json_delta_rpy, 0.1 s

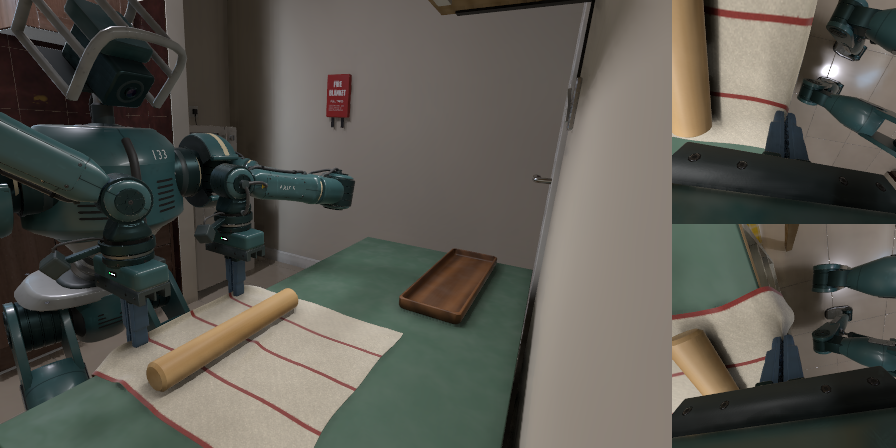R 339 -96 21, 0 0 -100, -99 -12 0, 2. L 307 103 23, 1 1 -100, -99 -12 -1, 2. Base. Camera 862 -298 330, -60 76 -25, 78 63 5

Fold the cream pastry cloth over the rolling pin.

{"right": {"position": {"x": -9.1, "y": -1.6, "z": 0.3}, "grip": 0.05}, "left": {"position": {"x": -9.1, "y": -1.4, "z": 0.3}, "grip": 0.05}}
